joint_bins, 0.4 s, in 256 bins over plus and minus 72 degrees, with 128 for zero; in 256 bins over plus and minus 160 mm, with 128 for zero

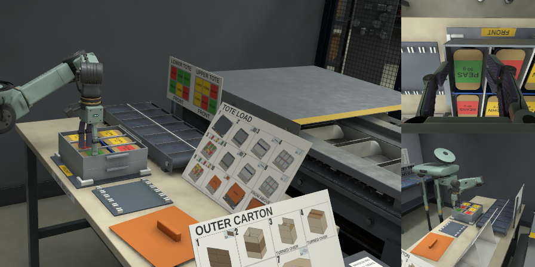R joints -18 112 68 121 -120 -96 -109, 463 -275 937, -1 0 -100, -1 100 0, 67. Torso joints 563. Base. Camera -78 -1677 1549, 54 77 -34, 84 -54 9

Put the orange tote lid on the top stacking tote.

129 129 127 126 127 127 129 144 128 128 128 128
